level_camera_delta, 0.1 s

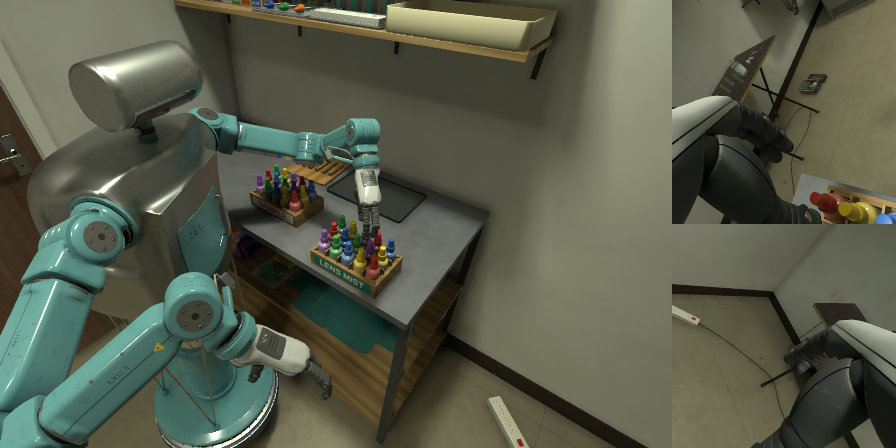R -70 552 284, 0 100 0, 99 0 -14, 96, tips 15 -12 123, 21 106 124, 4 106 125. L 79 539 677, 3 100 -5, -20 6 98, 58, tips 15 -11 125, 24 -84 126, 7 -84 126. Base. Camera 752, 1 62 78, 100 -1 0

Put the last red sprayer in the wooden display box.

R500500500500500500500 L448487530500500501531t500518499i500483499m500482499 B500500500
